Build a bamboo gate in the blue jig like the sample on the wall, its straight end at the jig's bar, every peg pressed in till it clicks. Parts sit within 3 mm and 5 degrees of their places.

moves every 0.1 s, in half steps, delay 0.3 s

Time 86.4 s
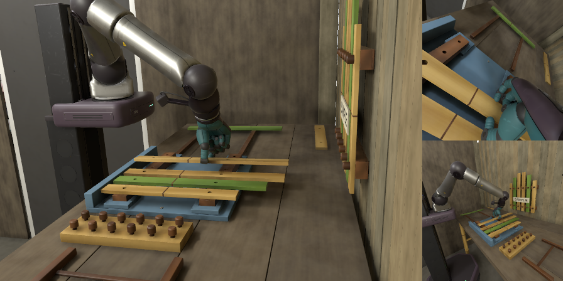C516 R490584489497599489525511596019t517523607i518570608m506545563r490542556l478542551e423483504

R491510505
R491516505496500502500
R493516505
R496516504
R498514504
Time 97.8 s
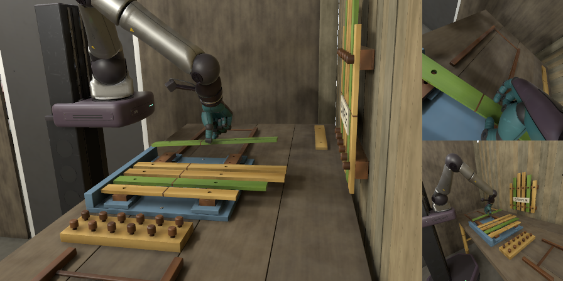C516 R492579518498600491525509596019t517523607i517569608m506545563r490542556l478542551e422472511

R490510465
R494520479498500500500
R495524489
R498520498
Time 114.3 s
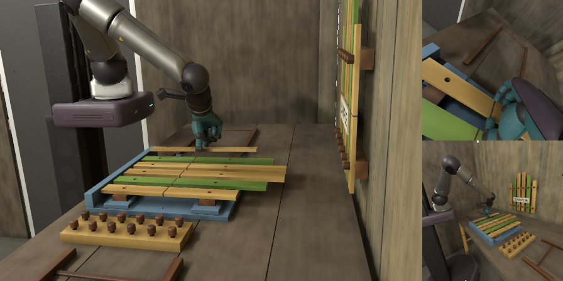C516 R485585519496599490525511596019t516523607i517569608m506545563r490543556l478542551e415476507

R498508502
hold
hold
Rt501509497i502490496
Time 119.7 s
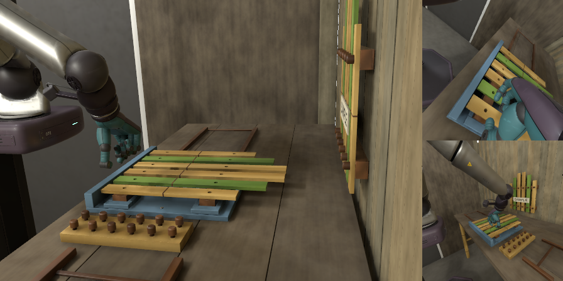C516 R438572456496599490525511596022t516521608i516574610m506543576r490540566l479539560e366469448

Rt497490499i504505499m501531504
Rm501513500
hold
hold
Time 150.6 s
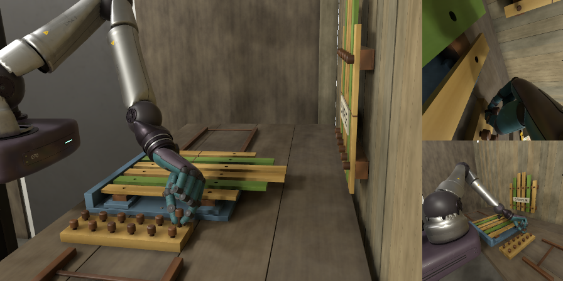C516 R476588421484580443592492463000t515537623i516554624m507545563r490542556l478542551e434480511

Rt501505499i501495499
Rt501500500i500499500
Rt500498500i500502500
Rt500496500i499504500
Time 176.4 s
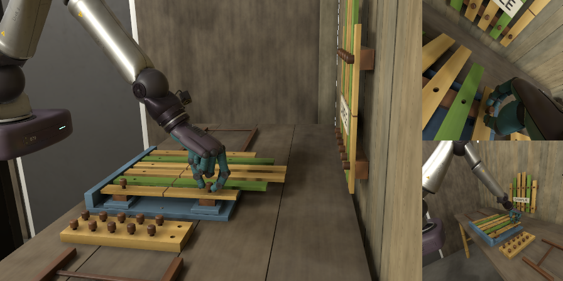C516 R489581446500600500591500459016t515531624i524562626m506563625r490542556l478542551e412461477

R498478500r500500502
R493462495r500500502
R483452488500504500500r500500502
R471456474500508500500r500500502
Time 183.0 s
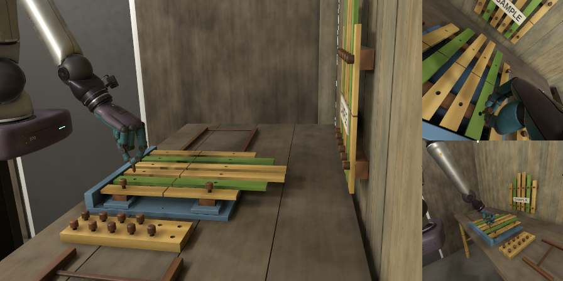C516 R444572472500600500594500465007t515535624i524558625m507556626r490543556l478542551e379441488

R500514498
R498516498
R498516498m499492496l500500499
R498514498
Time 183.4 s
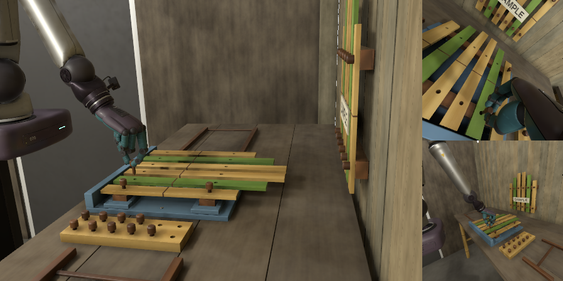C516 R444574472497600502594503465007t515535624i524558625m507556626r490543556l478542551e381442488

R498510498e508506481
R496510500e506506483
R498512500e510508483
R498516500e516510486
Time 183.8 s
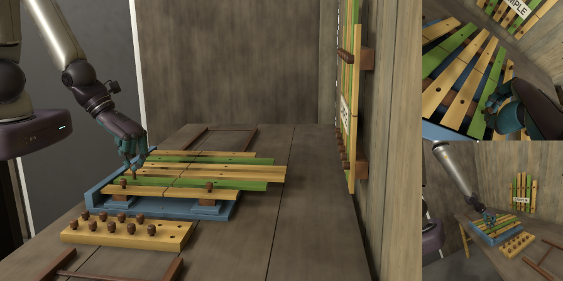C516 R444576472496600502594504466007t515535624i524558625m506556626r490543556l478542551e384443486

R498518500e518510486
R498516500e516510488
Rm500495498e513506491
hold
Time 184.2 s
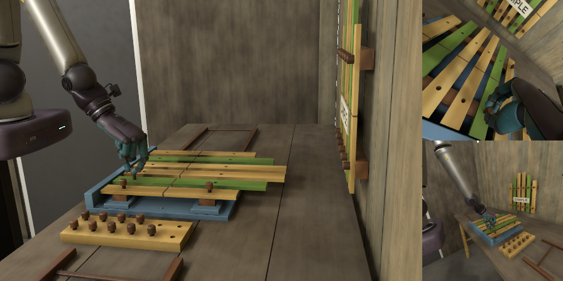C516 R444578472497600502594504466007t515535624i524558625m506555625r490543556l478541551e386444483

R496504500
hold
hold
hold
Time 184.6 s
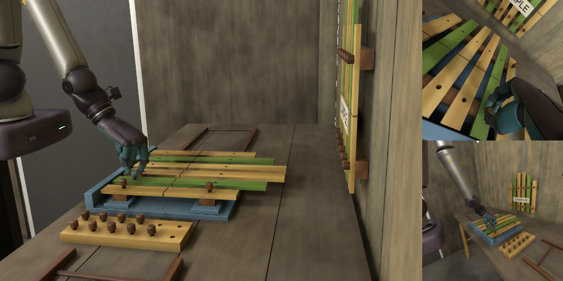C516 R445580472497600502594504466007t515535624i524558625m506555625r490543556l478541551e387445482

Rt501506498i499496499m500497499
Rt500499500i500499500m500499500
Rt500498500i500502500m500502500
Rt500496500i500504500m500505500
Rt500494500i500508500m500511500r500499502l500499501
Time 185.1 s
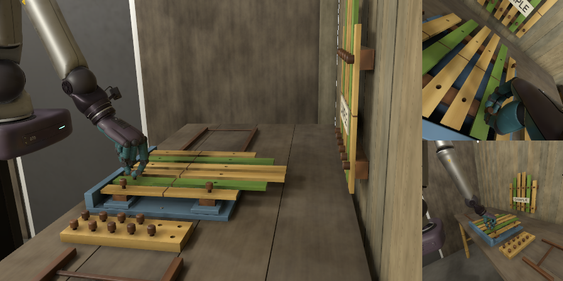C516 R444580472497600502594504465007t516534624i524558626m506555625r490543556l478541551e388445481

Ri500508499m500511500r500497503l501498505
Rt500498500i500504499r500499505l501499504
Ri499501500m500502500r500499503l501498504
R498490500m500499500r500500502l501499504
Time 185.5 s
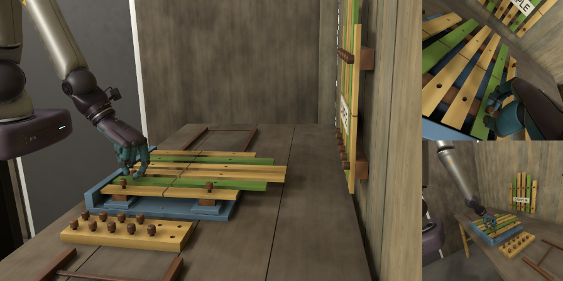C516 R444580472496600502594504465019t515529624i524564626m506563625r490542557l478541551e388445481

R498476500r500501504
R501462492r500501504l500501503
R504454480500502500500l500500502
R511458459500506500500r500500502
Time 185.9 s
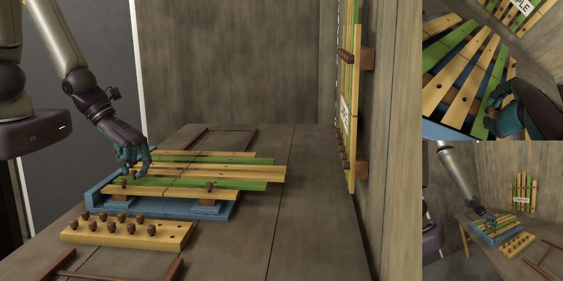C516 R444580472496600502594504465024t515528624i524566625m506567625r490541561l479539556e388445481

R517472438500512498500r500499501
R524488414500516498500
R531496393498520498500r500499501
R536498377498522498500
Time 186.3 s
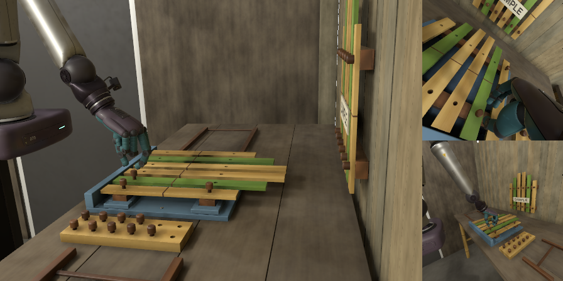C516 R445574469497600502593504464023t515528624i523566625m506566625r490542565l479539559e381442485

R538498367498524498500
R540498364498524498500
R538500362496524498500
R537500369496524498500
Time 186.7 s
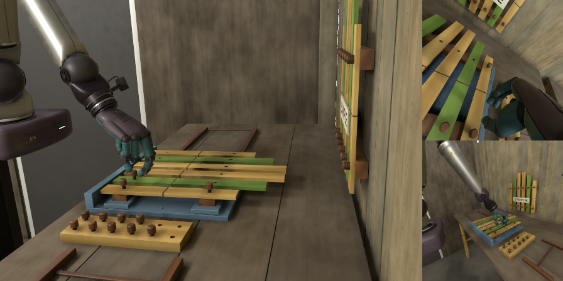C516 R451572450498600502588503453023t515528624i523566625m506566625r490540566l479539559e383444479

R534502381496522498500
R528508401498518498500
R521520424498514498500
R514534447498510500500
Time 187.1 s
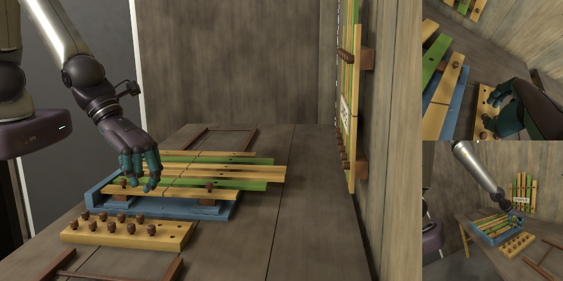C516 R458572427499600501581501441023t515528624i523566625m506566625r490540566l479539559e390449472

R510546469498506500500
R504550484
R501550492
R498542498
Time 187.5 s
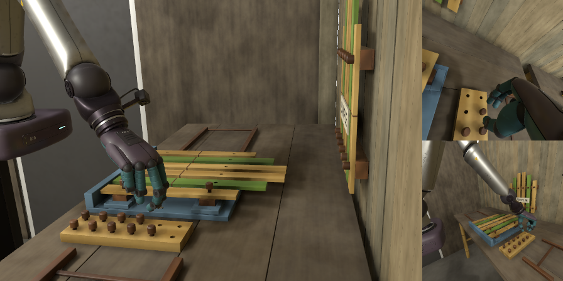C516 R462575415500600501576501435023t515528624i523566625m506566625r490540566l479539559e396455466

R498532500
R498518502
R498508502
hold
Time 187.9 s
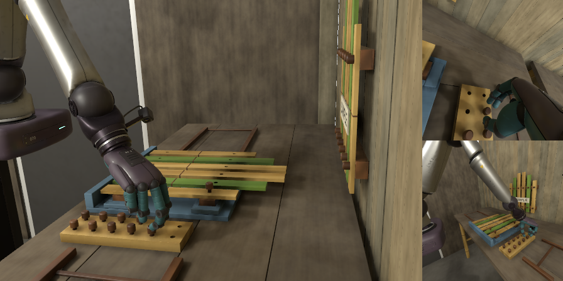C516 R462584413500600500576500434023t515528624i523566625m506566625r490540566l479539559e400460461

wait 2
Rt500504500i500495500m500496500
hold
Ri500495500m500496500
Rt500503500i500494500m500496500
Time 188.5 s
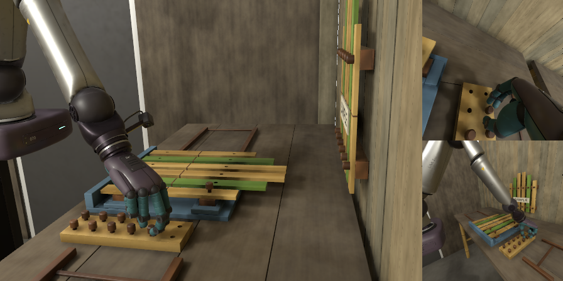C516 R462586413500600500576500435023t515528624i523566625m506566625r490540566l479539559e401461460

Rt499503500i500495500m500496500
Ri500494499m500496500
Rt500498500i500499499m500498500
Rt501504499i500498499m500499499
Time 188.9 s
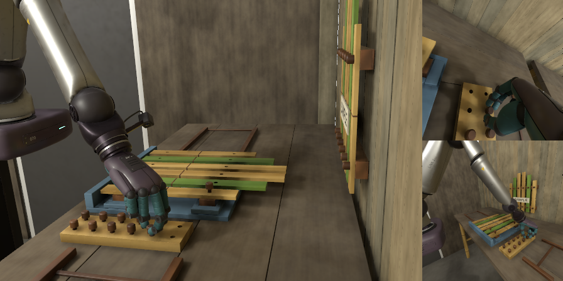C516 R462586413500600500576500434014t516532624i523560626m506561625r490540566l479539559e401461460

Rt501509497i499496499m500497498r500500497l500501498
Rt501513496i499493498m500495497l501500497
R498496500t501511497r500500497l501501497
R498490500m500494498r500500497l501501497
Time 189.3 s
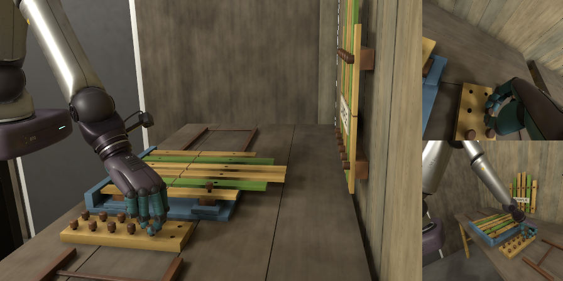C516 R462586413500600500576500435011t515532624i524557625m506559625r490540566l479539559e401461460

R498486500r500500497
R498482500r500500497l500500498
R498482502r500500497l500500498
R498478502
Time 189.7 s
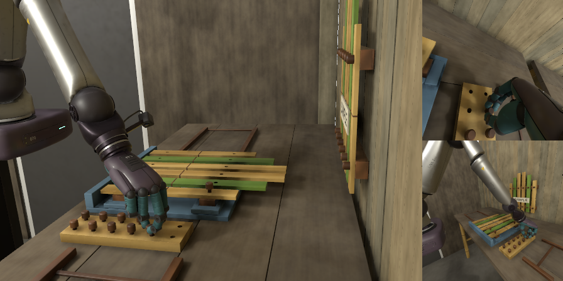C516 R462586413500600500576500435007t515535624i524556625m506559625r490540562l479540556e401461460

R498474502r500501497l500501498
R500464500
R500452502
R500440502i498494498r499501499l500501499
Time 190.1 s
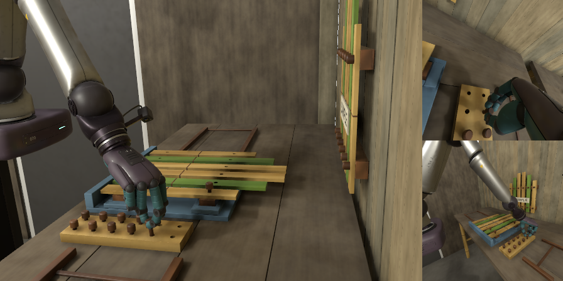C516 R462583413500600500576500434007t515535624i524556625m506558625r490540559l479540553e399460462

R505436511500498500500
R512440521500496500500
R522454539500492500500r500501499
R532472552500488500500
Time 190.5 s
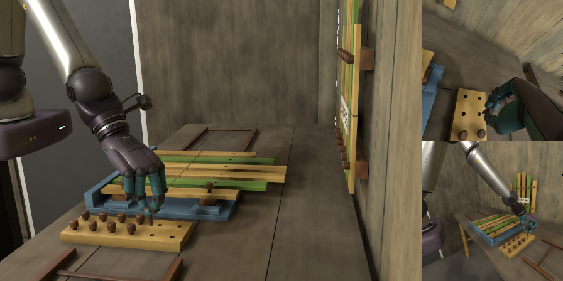C516 R462577413500600500576500434007t515535624i524556625m506558625r490541557l479541552e397456466

R542488567500484500500
R551494580500480500500
R559498596500476500500
R566498604500474500500
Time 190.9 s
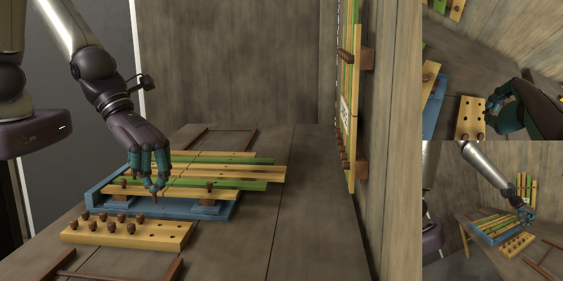C516 R466568418500600500578500437007t515534624i523556625m506558625r490542556l478542551e395452472

R570498609500472500500
R570498609500472500500
R565500602500474498500
R556500591502478498500
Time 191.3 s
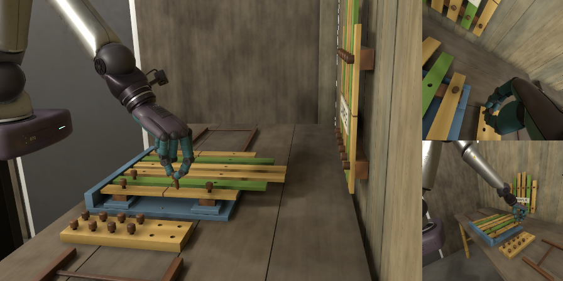C516 R474567431500600500584500446007t515534624i523556625m506558625r490543556l478542551e399451477

R546500576502482498500
R537500561500486500500
R525510543500490500500
R515520526500494500500
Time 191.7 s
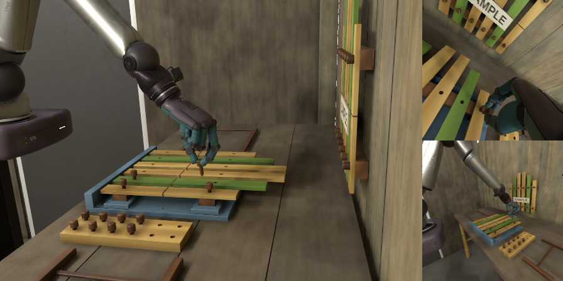C516 R487567450500600500592500461007t515534624i523556625m506558625r490543556l478542551e403452483

R507524513
R503520506500498498500
R500514502
hold
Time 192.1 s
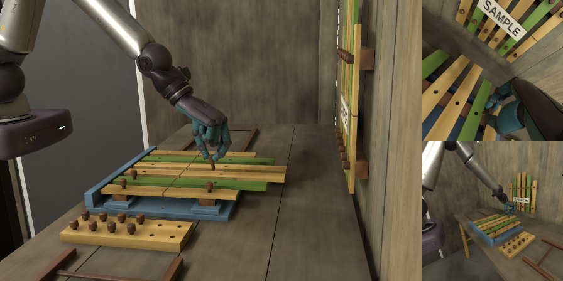C516 R492569459500600500595500468007t515534624i523556625m506558625r490543556l478542551e407454485

hold
hold
hold
R498500500500500502500
